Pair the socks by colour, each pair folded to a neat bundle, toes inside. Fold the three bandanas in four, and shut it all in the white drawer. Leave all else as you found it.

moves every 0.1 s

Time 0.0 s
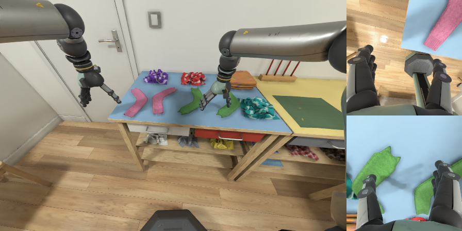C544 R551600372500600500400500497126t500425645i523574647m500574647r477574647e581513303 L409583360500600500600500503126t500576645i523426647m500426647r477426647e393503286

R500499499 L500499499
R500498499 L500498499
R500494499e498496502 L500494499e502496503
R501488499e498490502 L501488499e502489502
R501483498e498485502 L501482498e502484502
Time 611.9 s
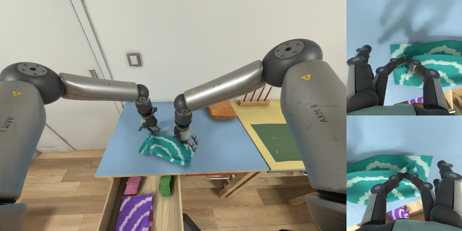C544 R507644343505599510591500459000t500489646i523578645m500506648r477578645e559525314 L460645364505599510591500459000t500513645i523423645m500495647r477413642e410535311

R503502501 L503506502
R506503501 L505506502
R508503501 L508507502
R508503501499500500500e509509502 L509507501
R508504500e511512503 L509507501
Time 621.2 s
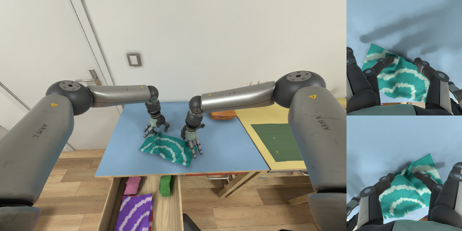C544 R515653349495599509551511415044t500469645i523602630m500530647r477603629e577542315 L472652370510599503598489518044t500532645i523397629m500469646r477397629e421549315

hold
R500500499 L500500499
R500500499 L500500499
R500501499 L500500499
L500500499
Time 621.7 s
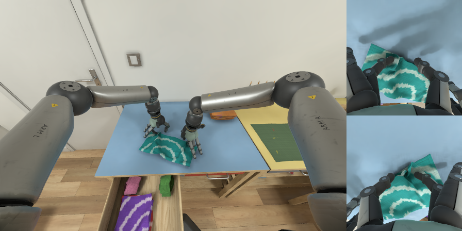C544 R515653349495599509551511415044t500469645i523602630m500530647r477603629e577543315 L472653370510599503598489518044t500532645i523397629m500469646r477397629e420549315

R499500499 L500500499
R500500499
R500500499 L500500499
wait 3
R501499498 L498499499
R502500497 L496500500
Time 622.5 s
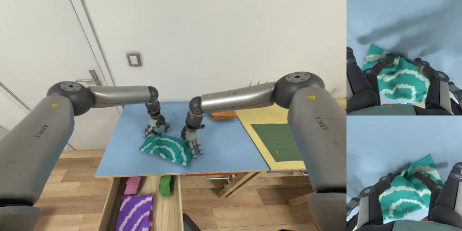C544 R515654349495599509551511415044t500469645i523602630m500530646r477603629e577543315 L472653370510599503598489518044t500532645i523397629m500469646r477397629e421549315

R504500496 L495500500
R505500495 L495500501
R505500495 L495500501
R504501496 L495500501
R504501496 L495500501
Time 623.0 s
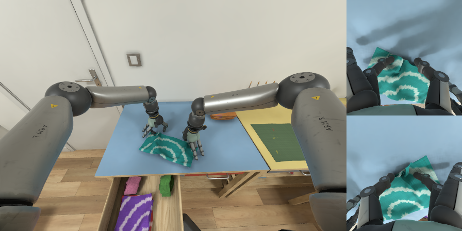C544 R518654347494599509551511415042t500469645i523602630m500528646r477603629e579543314 L469654371510599503598489518044t500532645i523397629m500470646r477397629e419550315

R504500495 L495501501
R505500495m500504502 L495500501m500500501
R505500496 L495500501m500499501
R505500496m500505502 L495500501m500498501
R505501496m500506501 L495500501m500497501
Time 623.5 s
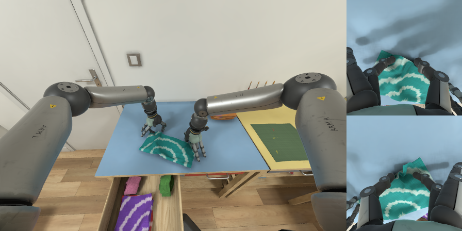C544 R520654345494599509551511415041t500469645i523602630m500527646r477603629e582543314 L466654372510599503598489518041t500532645i523397629m500473646r477397629e419550315

R504500495 L494500501m500496501
R505500495m500507501 L494500501m500495501
R504500496m500507501 L496500501
Rm500507501 L498500500m500494501
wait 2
R500501499m500506501 Lm500494501
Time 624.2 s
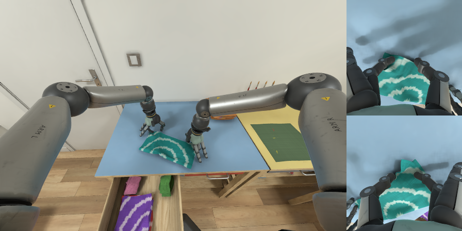C544 R522654344495599509551511415044t500469645i523602630m500530646r477603629e584542313 L464654373510599503598489518042t500532645i523397629m500471646r477397629e418550315

R500499500 L499498499
R500495500 L499495499m500494502
R500490501m500505501 L500490500
R499485502m500501501 L501485500m500499500
R499483502m500497500 L501482500m500503499
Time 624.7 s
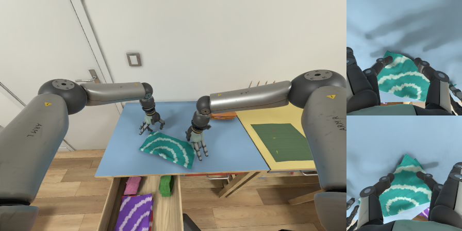C544 R522649345494599509551511415049t500469645i523602630m500535648r477603629e584540312 L464649373510599503598489518048t500532645i523397629m500466648r477397629e417547314

R500482502m500495499 L500482499m500504499
R500482502 L500482499
R500482502 L501482500
R501484502 L500484500
R500488501 L500488499
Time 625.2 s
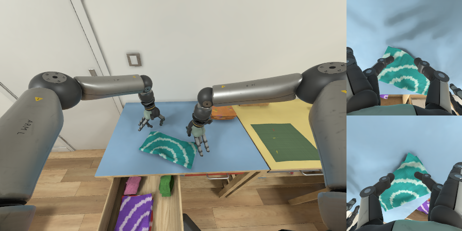C544 R522640346494599509551511415044t500469645i523602630m500530647r477603629e585535311 L465640374510599503598489518045t500532645i523397629m500469647r477397629e417542314

R500492500 L500492499
hold
hold
hold
R500499500 L498498496500496500500
R499499501500499500500 L496497492500492500500
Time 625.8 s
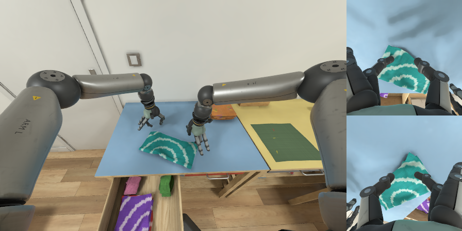C544 R522639347494599509551511415044t500469645i523602630m500530647r477603629e585534310 L465639373510599503597489520044t500532645i523397629m500469647r477397629e416541313

R498498502499497499500 L494496489500487501500
R498498503499496499500 L493495487500484501500
R498498504499496499500 L493495486501483501500
R498498504499496499500 L494496485501483501500
R498498503499496499500 L495496486500483501500
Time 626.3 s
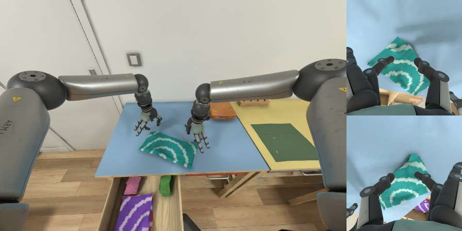C544 R521638349496600507557508418044t500469645i523602630m500530647r477603629e583534311 L461637367508599506588490547044t500532645i523397629m500469647r477397629e408541311

R497498503500496499500 L496496486500483501500
R497498503500496499500 L497497486500483501500
R497499503499496499500 L497497486500483501500
R496499503499496499500 L498497486500483501500
R496499502499496499500 L498498486500482501500e500495499
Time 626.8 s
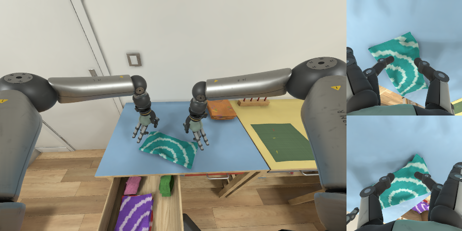C544 R519638351497600505563506423044t500469645i523602630m500530647r477603629e579533313 L460636360504600509567491573044t500532645i523397629m500469647r477397629e403541309

R496499502499495499500 L498499486499482502500e502490499
R497499502499496499500 L500498486500483501500e502495500
R497499502500496499500 L501499486500484499500
R496499502500496500500 L500500486500483498500
R494499502499496500500 L501500485501483497500
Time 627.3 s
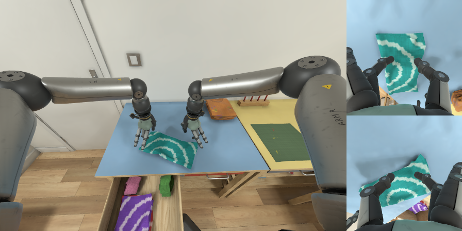C544 R517638353498600503570504428044t500469645i523602630m500530647r477603629e575533314 L459636353501600509539491592044t500532645i523397629m500469647r477397629e400539308

R494500502499497500500 L502500485501484497500e494499497
R495500502500497499500 L503501485501483497500e497493497
R495500501500496499500 L504501485501483497500e497498498
R494500502500496500500 L505501485501483496500e495503498
R493501502500496500500 L505501485501483496500e496507499
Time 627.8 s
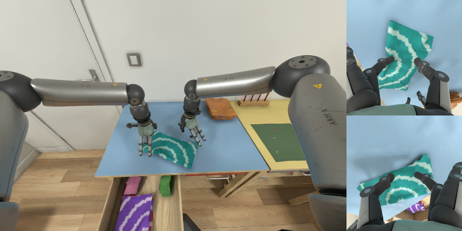C544 R514638354499600502574502433044t500469645i523602630m500530647r477603629e570533315 L461636346504599512510488599044t500532645i523397629m500469647r477397629e397539306

R493501501500496500500 L506501485501483497500e497507500
R493501501499497500500 L506502486500483497500e497505500
R492501501499497500500 L507502486501483496500
R492501501500496499500 L507502487501484497500
R491501500500496499500 L507502488501483497500
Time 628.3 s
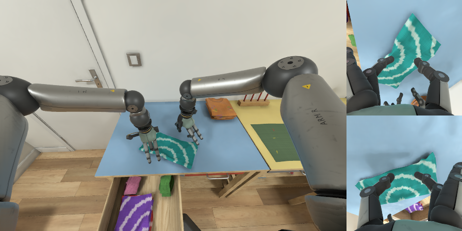C544 R510639356500600501579501439044t500469645i523602630m500530647r477603629e565534316 L465638338506599516474486596044t500532645i523397629m500469647r477397629e395541306

R491502500500496500500 L508502489501483496500
R491501500500496500500 L508503490501483496500
R491501499499496500500 L508503491501483497500
R491502499499496500500 L508502492500483496500
R490503498499496501500 L508503493500484495500
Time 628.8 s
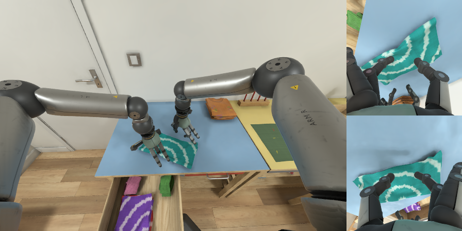C544 R505641356500600499584500445044t500469645i523602630m500530647r477603629e559535317 L469639333507598519443488582044t500532645i523397629m500469647r477397629e396545307

R489503498499496501500 L509504494500484495500
R488502498499495501500e486501501 L510504494500484495500
R487503497499495501500 L511505494500484495500
R487504497499495501500 L512505495500483495500
R487505496499495501500 L513506496501483495500
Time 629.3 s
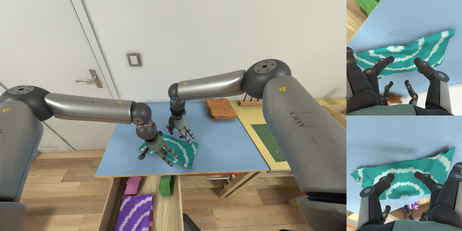C544 R498643355498600497588500453044t500469645i523602630m500530647r477603629e553536318 L475642331510597522420495559044t500532645i523397629m500469647r477397629e399549309

R487504496499496501500 L513506496501484495500
R489503497499497500500 L511504497500488496500e507503503
R492502497499497500500 L508503498500491497500
R496501497 L504501498500495498500
hold
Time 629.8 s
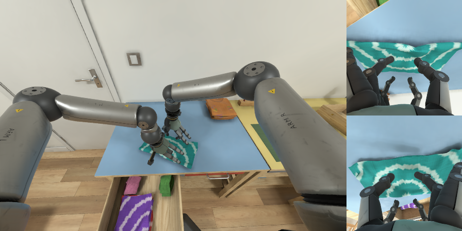C544 R492644354498600495591500458044t500469645i523602630m500530647r477603629e548537318 L480644330511596525409500541044t500532645i523397629m500469647r477397629e403551310

hold
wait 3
R501499500
hold
R501499499
hold
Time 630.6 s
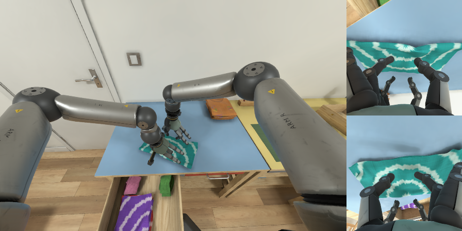C544 R492644354498600495591500458044t500469645i523602630m500530647r477603629e548537318 L480644329512596525409500541044t500532645i523397629m500469647r477397629e403551310

hold
R501507500 L501507501
R501514502 L501514503
R501517502 L501517503
R501515502501500501500 L501515503
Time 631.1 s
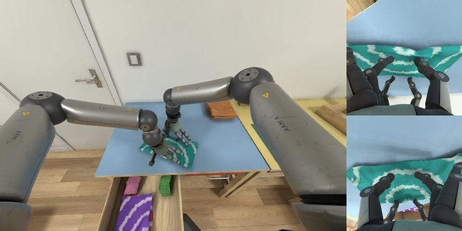C544 R493651355498600495591500458044t500469645i523602630m500530647r477603629e547541318 L480651331512596525409500541044t500532645i523397629m500469647r477397629e403555310

R501509500 L501509500
hold
hold
hold
hold
hold
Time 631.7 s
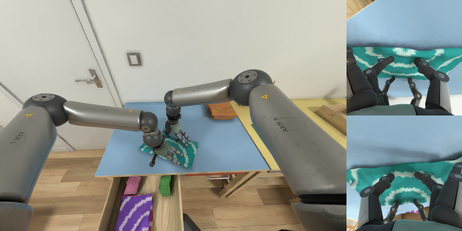C544 R493652355497600496591501458044t500469645i523602630m500530647r477603629e547543318 L480652331512596525409500541044t500532645i523397629m500469647r477397629e403556311

R500500499 L501500500
R500502499 L501501500
R501503499 L501502499
R501502499 L500502499
R500502499 L500502500
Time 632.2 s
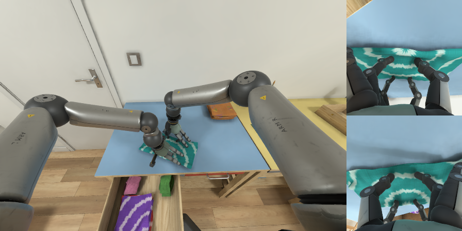C544 R493653355497600496591501458044t500469645i523602630m500530647r477603629e547543319 L480653331512596525409500541044t500532645i523397629m500469647r477397629e404557311

R500502499 L501501500
R500502499 L501501500
R500502499 L501501500
hold
Rt500499500
hold
R501502498
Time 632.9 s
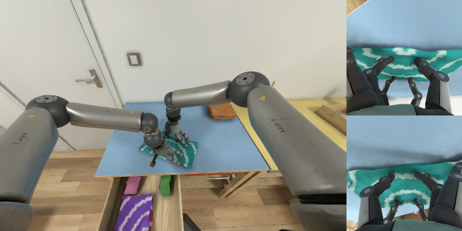C544 R493654356497600496591501458044t500469645i523602630m500531646r477603629e547544319 L480654332512596525409500541044t500532645i523397629m500469647r477397629e404558311

Rm500499500
R500502499
Rm500499501
Rt500501500 Lt500499501m500502500
Rt500505500m500495500 L500501499t500496501m500505500
L501502500t500495500m500506500
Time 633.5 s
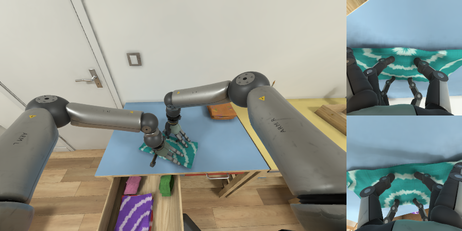C544 R493654356497600496591501458041t500470645i523602630m500529646r477603629e547544319 L480654332512596525409500541041t500530645i523397629m500472647r477397629e404558311

Rm500495500 L501502500t500494500m500506500
Rt500505500m500495500 Lt500494500m500506500
Lt500494500m500506500
Rt500505500m500496500 Lt500494500m500506500
Rt500505500m500496500 L501502499500500500500t500494500m500506500
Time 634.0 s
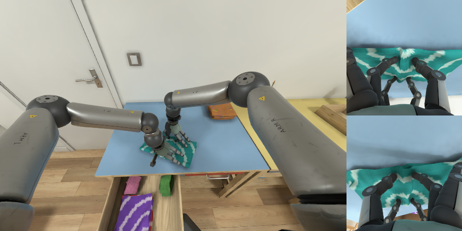C544 R492654356497600496591501458031t500475645i523602630m500523646r477603629e547544319 L480654332511596525409500541028t500525645i523397629m500480647r477397629e404558311

Rm500496500 Lt500494500m500506500
Rt500504500m500496500 L501502498t500493500m500506500
Rt500504500m500496500 Lm500506500
Rt500504500m500496500 Lt500493499m500506500
Rt500504500 Lt500493499m500506500
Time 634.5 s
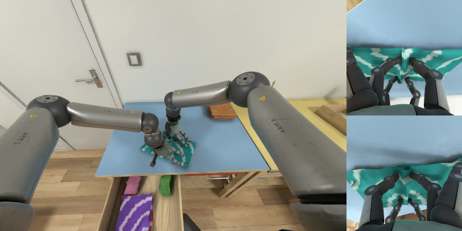C544 R492654356497600496591501458021t500480645i523602630m500518646r477603629e547544319 L480654332511596526409499541014t500519646i523397629m500488647r477397629e404558311

Rt500504500m500496500 Lt500493499m500506499
R502503498t500504501 Lt500494500m500506500
Rt500504501m500496501 Lt500494500m500506500
R502502499t500504500 Lt500494500m500506500
Rt500505500m500496500 Lt500493499m500502499
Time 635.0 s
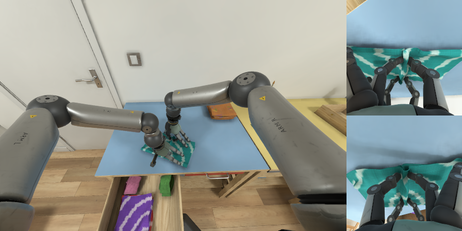C544 R492654356497600496591501458012t500484645i523602630m500514647r477603629e547544319 L480654332511596525409500541004t500514646i523397629m500492648r477397629e404558311

R501503499t500505500m500495500 Lt500493497i500501501m500511495r500501501
Rt500505500m500495500 Lt500481491i500505504m500529484r500505504
Rt500500499m500495500 Lt500472483i500506505m500542469r500506505
R502502498t500499500m500494500 Lt500470481i500506505m500544464r500506505
Rm500494500 Li500506505m500544465r500506505
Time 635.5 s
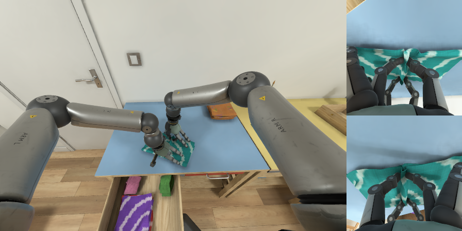C544 R493654356497600496591501458006t500485645i523602630m500509647r477603629e547544319 L480654332511596525409500541000t500511644i523403634m500494647r477403634e404558311

Rm500494500 Li500506505r500506505
Rm500493500 L500502499i500507505r500507505
Rt500502499m500497498 Li500507504r500507504
Rt500514494i500499501m500480489r500498501 Li500507504
Rt500526487i500496503m500465476r500496504 Li500507504r500505503
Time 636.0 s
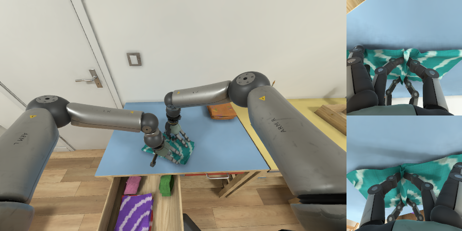C544 R493654356497600496591501458001t500486645i523601631m500505646r477601631e547544319 L480654332512596525409500541000t500511644i523412640m500494647r477413640e404558311

Rt500532481i500493505m500457465r500494505 Li500507504r500507504
Rt500531482i500493505r500494505 L501503499i500507504r500507504
Ri500494505m500458466r500494505 Li500506503r500504502
R500502499i500493504r500494505 L500502499r500503501
Ri500493504r500493505
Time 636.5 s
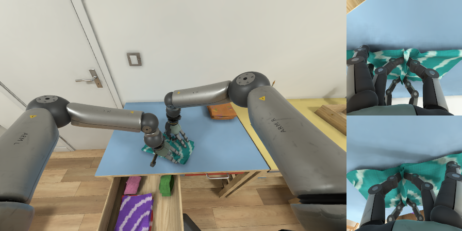C544 R493654356497600496591501458000t500487644i523590639m500505646r477593638e547544319 L480654332512596525409500541000t500511644i523420644m500494647r477420644e404558311

Ri500493504r500496503 Li500503501r500502501
R500503499i500493504r500497502 Lr500502501
Ri500493504
R500502499i500493503
Ri500495502
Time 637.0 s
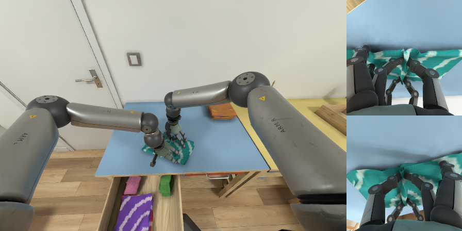C544 R493654356497600496591501458000t500487644i523580644m500505646r477588640e547544319 L480654332512596525409500541000t500511644i523421644m500494647r477422645e404558311

Rr500499500
hold
Rr500498501
Rr500495503
hold
L500503499
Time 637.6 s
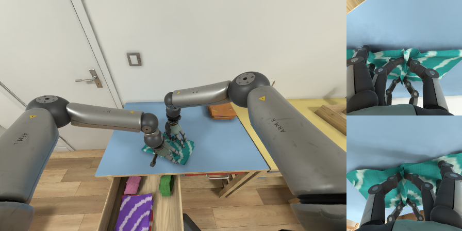C544 R493654356497600496591501458000t500487644i523578645m500505646r477583644e547544319 L480655332512596525409500541000t500511644i523421644m500494647r477422645e404558311

hold
hold
L500502499
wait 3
R500499499 L500499499
R501496499 L500496499
R501492499 L501492499
R500487499 L501488499t500474485i500501501m500540471
